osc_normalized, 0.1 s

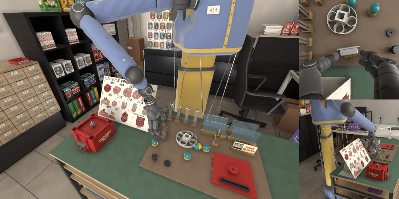R 505 -353 67, 10 33 -94, 89 -44 -6, 59, tips 0 -42 177, 15 40 178, -15 40 178. Base. Camera 1083 -393 650, -84 -4 -55, -3 100 -2

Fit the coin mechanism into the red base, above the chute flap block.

[-0.003, 0.000, -0.015, 0.000, 0.000, 0.000, 0.22, 0.000, 0.000, 0.000, 0.000, 0.000, 0.000, 0.000, 0.000, 0.000, 0.000, 0.000, 0.000]
